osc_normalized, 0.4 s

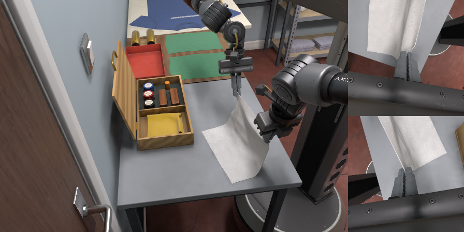R 316 -131 944, 17 43 -89, 91 -42 -3, 2. L 371 92 945, -9 -28 -95, -98 21 3, 2. Camera 851 500 1553, -31 -69 -66, -89 46 -6

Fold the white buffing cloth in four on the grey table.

[-0.253, 0.058, -0.336, 0.031, -0.032, 0.008, 1.00, -0.241, 0.062, -0.340, -0.058, 0.003, -0.005, 1.00]
